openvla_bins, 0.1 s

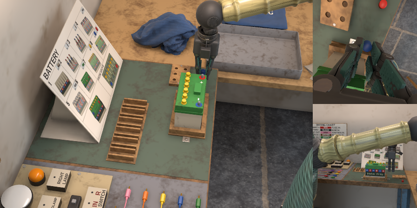R 161 -113 1593, -2 71 71, 99 12 -10, 16. Camera 1133, 2 -71 -70

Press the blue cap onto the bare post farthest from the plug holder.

128 122 115 128 128 128 0
